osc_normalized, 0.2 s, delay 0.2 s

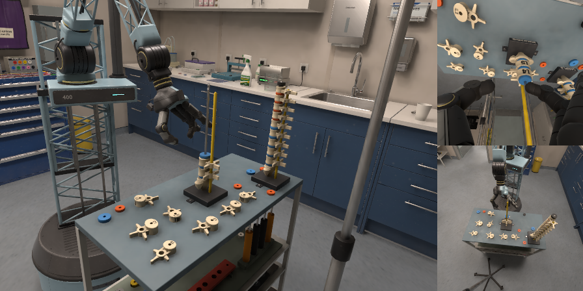R 673 241 214, 38 21 -90, -44 90 3, 55, tips 0 -40 163, 30 123 159, 0 38 165, -30 123 158. Camera 1521 -140 557, -79 49 -36, 50 86 6

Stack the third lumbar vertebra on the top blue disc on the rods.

[0.090, -0.258, 0.079, -0.024, 0.189, -0.172, 0.28, 0.000, -0.005, 0.008, 0.000, 0.005, -0.007, 0.000, 0.000, 0.000, 0.000, 0.006, -0.006]
